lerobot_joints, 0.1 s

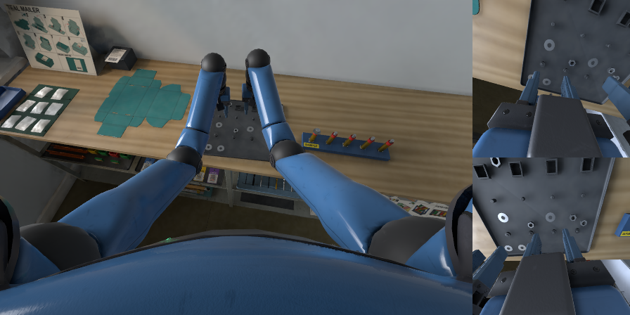R joints -14 44 68 0 -112 13, 649 -80 138, 0 -1 -100, 0 -100 1, 45. L joints -16 42 72 0 -114 15, 634 60 137, 0 0 -100, -1 -100 0, 46. Torso joints 649. Base. Camera 95 -2 756, 47 -1 -88, -2 -100 0
{"right_j1.pos": -13.6, "right_j2.pos": 43.7, "right_j3.pos": 68.4, "right_j4.pos": -0.3, "right_j5.pos": -112.3, "right_j6.pos": 13.5, "right_grip.pos": 48, "left_j1.pos": -15.6, "left_j2.pos": 41.7, "left_j3.pos": 72.0, "left_j4.pos": 0.1, "left_j5.pos": -113.6, "left_j6.pos": 15.3, "left_grip.pos": 48, "t1.pos": 649.2, "forward.pos": 0.0, "left.pos": 0.0, "turn_left.pos": 0.0}

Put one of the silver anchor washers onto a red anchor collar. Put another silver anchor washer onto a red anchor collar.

{"right_j1.pos": -13.6, "right_j2.pos": 42.8, "right_j3.pos": 67.1, "right_j4.pos": -0.3, "right_j5.pos": -110.1, "right_j6.pos": 13.5, "right_grip.pos": 48, "left_j1.pos": -16.2, "left_j2.pos": 37.9, "left_j3.pos": 75.8, "left_j4.pos": 0.1, "left_j5.pos": -113.6, "left_j6.pos": 15.8, "left_grip.pos": 48, "t1.pos": 649.1, "forward.pos": -0.1, "left.pos": 0.3, "turn_left.pos": 0.0}
